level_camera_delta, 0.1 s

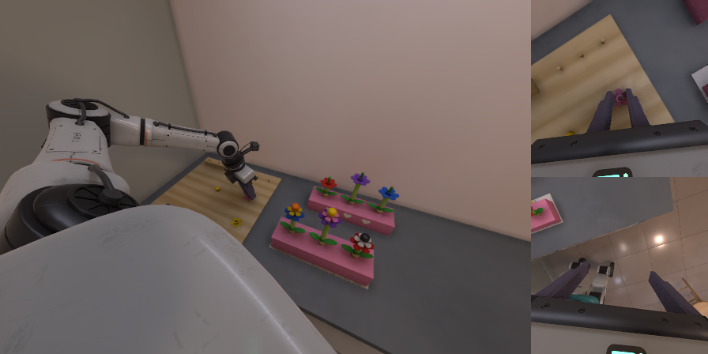R 384 212 -91, 0 100 0, 63 0 -78, 128. L -62 522 526, 20 96 19, 67 0 -74, 27. Base. Head 51 40. Camera 551, 0 64 77, 100 0 0

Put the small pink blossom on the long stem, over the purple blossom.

L500500500500500500494 B500500500
